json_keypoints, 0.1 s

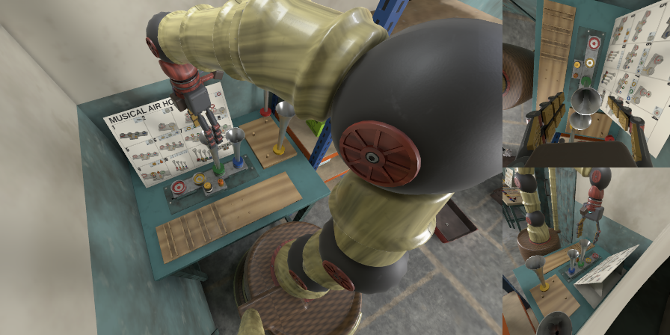R 474 132 287, 2 -5 -100, 95 30 0, 91. Camera 36 165 775, 47 -20 -86, -39 -92 0
{"arm": {"points": [471.8, 139.0, 406.6, 421.3, 115.7, 286.8, 526.6, 149.2, 286.9]}}

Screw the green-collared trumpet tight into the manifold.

{"arm": {"points": [478.4, 122.3, 399.0, 425.9, 105.3, 279.0, 531.2, 138.8, 279.1]}}
